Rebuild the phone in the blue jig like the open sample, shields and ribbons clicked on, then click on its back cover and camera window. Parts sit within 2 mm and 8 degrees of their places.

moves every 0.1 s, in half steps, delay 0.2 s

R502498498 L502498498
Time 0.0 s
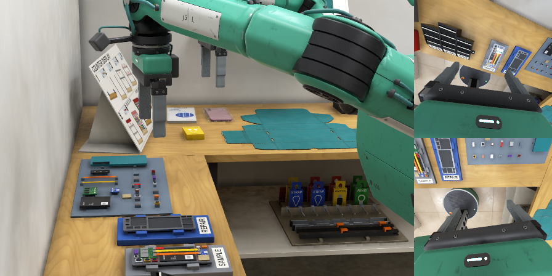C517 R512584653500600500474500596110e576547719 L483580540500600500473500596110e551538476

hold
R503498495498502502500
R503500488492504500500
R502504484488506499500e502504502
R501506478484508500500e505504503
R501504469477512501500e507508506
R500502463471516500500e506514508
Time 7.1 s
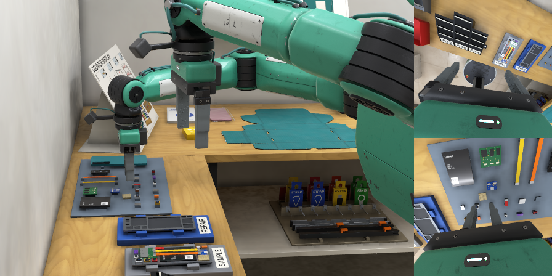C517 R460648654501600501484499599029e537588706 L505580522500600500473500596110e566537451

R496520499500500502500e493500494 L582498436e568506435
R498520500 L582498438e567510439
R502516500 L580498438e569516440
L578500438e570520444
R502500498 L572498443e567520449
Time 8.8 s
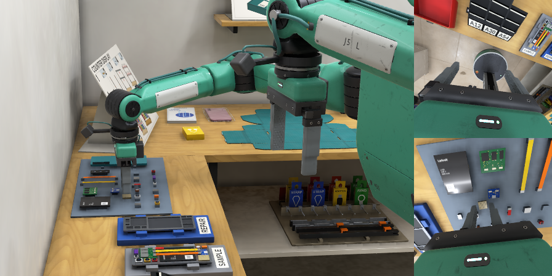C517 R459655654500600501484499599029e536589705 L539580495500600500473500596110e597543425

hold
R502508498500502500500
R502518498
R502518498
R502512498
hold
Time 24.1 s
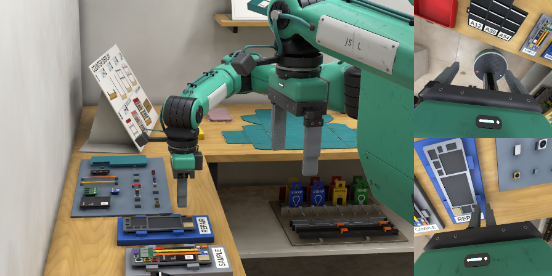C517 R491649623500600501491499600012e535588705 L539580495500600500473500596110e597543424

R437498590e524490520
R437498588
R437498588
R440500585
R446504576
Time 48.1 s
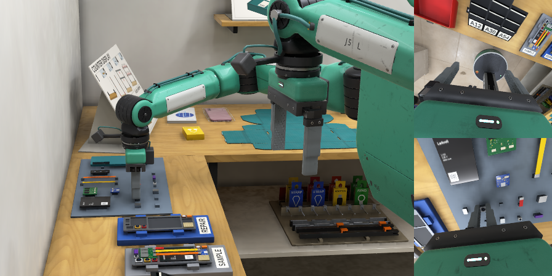C517 R465657650500600500490500600013e538590707 L539580495500600500473500596110e597543425

R503456478
R504452456
R502466429e459490464
R502486408e447494451
R502496400e446502447
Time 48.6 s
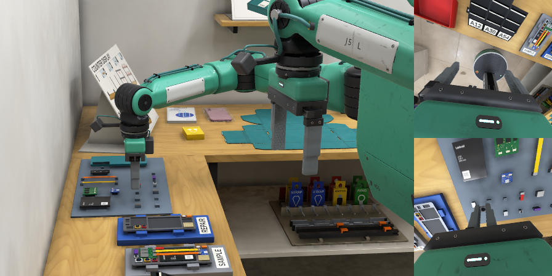C517 R465647641500600500490500600013e534587704 L539580495500600500473500596110e597543425

R504498400e449504445
R504496398
R504496398
R504500402
R502502410
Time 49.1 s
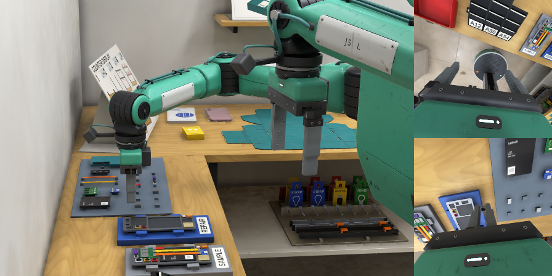C517 R465647613500600500490499600013e520588688 L539580495500600500473500596110e597543425

R502512429
R502522453e478508460
R503522478
R503516495
hold
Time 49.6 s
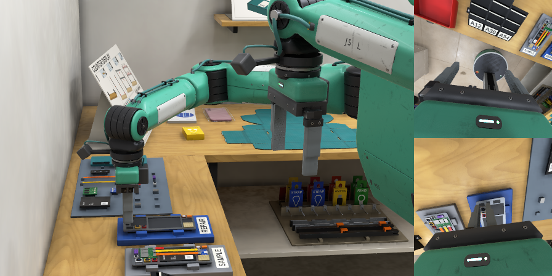C517 R465651597500600500490500600013e513590677 L539580495500600500473500596110e597542424

hold
R500498500
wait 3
R502500502
R502504502
R502506500
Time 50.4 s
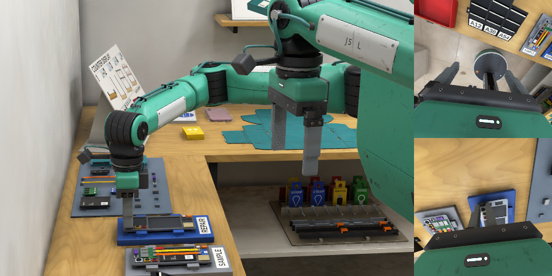C517 R465653597500600500490500600013e513591677 L539580495500600500473500596110e597543424

R504506501
hold
hold
hold
hold
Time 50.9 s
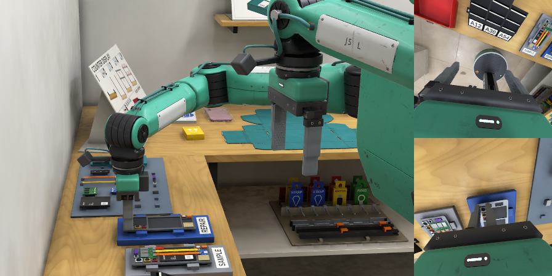C517 R465654597500600500490500600013e513591677 L539580495500600500473500596110e597543424

R502498500500500500510
R502498500500500500505
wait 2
R502496500
R501482504
R500470510500502500500
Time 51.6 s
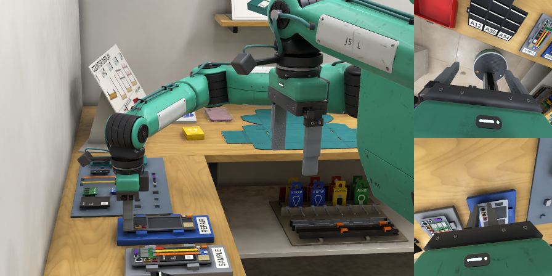C517 R465654597500600500491500600018e513591677 L539580495500600500473500596110e597543424

R497472524500510500500
R492480535500520500500
R491490539500530500500
R493496541500536500518
R491498547500538500500
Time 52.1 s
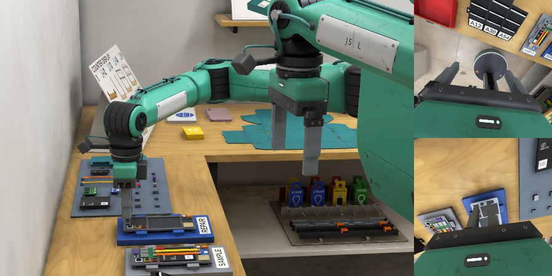C517 R464649604500600500504500600018e515589681 L539580495500600500473500596110e597543424

R491498551500540500500e517494526
R490498553500540500500
R488498555502538500500
R488498555502538502500
R490498555500538502500
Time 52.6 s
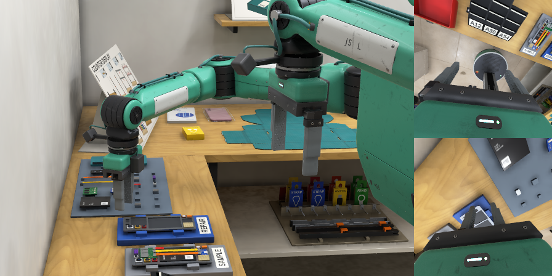C517 R461649618500600500540500592036e520589689 L539580495500600500473500596110e598543424

R490498553500538500500
R490498555500540500500
R488498553500538500500
R488498555500538500500
R490498553500538500500e513492515
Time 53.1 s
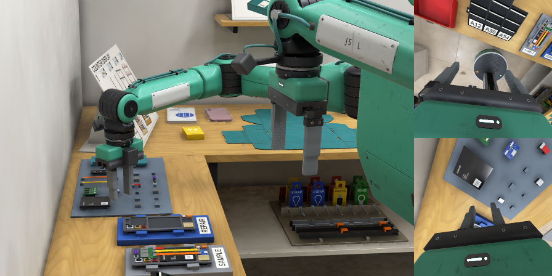C517 R457649633500600500570500571036e526589696 L539580495500600500473500596110e597543424

R490498555500538500500
R488496553502538502500
R488498553502538502500
R491498551500538500500
R491498549500538500500
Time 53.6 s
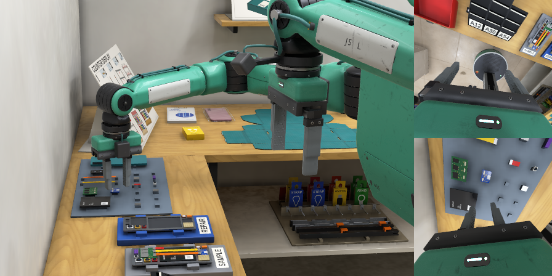C517 R454649647499600501591500542036e530588700 L539580495500600500473500596110e597543425

R494498538500538500500
R494500527500534500500
R496500520500522500500
R498500518502512500500
R498504518
